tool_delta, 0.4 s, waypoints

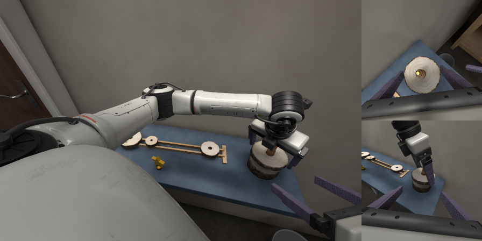R 329 418 217, -15 53 83, 98 0 17, 128. L 312 433 344, 32 91 26, 64 0 -77, 123. Base. Head 49 40. Camera 516, 0 64 77, 100 0 0

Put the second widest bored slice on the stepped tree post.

R500500500 L500500497500500500505 B500500500
